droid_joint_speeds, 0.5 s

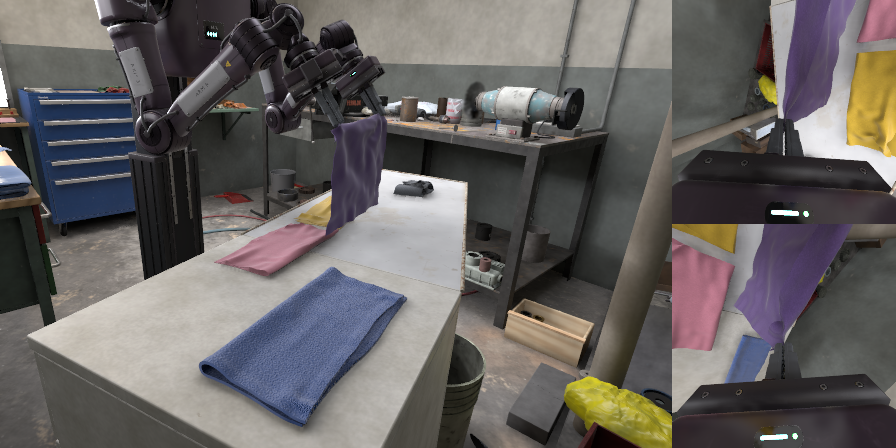R joints 10 -1 -12 123 -42 -100 -69, 516 -110 1074, 59 0 -80, 70 50 51, 2. L joints 10 6 -17 124 -22 -98 -50, 517 114 1074, 60 0 -80, -80 0 -60, 3. Torso joints 816. Base. Camera 906 -868 1160, -42 84 -34, 89 46 4

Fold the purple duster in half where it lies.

[0.00, 0.00, 0.00, 0.00, 0.00, 0.00, 0.00, 0.97, 0.00, 0.00, 0.00, 0.00, 0.00, 0.00, 0.00, 0.97, 0.000, 0.000, 0.000, 0.000]
